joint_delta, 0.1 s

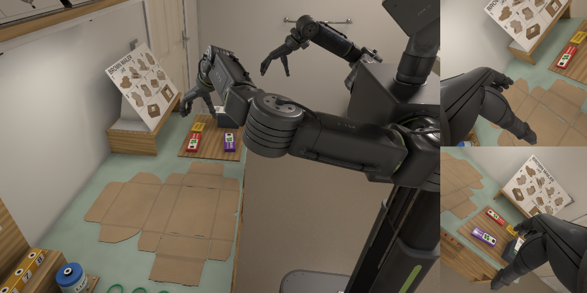R joints -66 66 95 129 90 -81 16, 335 -442 1201, 0 0 -100, 100 0 0, 81, tips 13 -10 103, 18 89 104, 3 90 105, -11 90 102, -24 88 86. L joints 102 9 -89 77 80 -71 53, 571 -88 1190, -12 -6 -99, -93 35 10, 81, tips 13 10 103, 18 -89 104, 3 -90 105, -11 -90 102, -24 -88 86. Torso joints 819. Base. Camera 405 684 1599, 11 -82 -56, -99 -13 -1

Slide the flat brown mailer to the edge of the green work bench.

R502500500500500498500500 L350601632523408504344500 B500500500
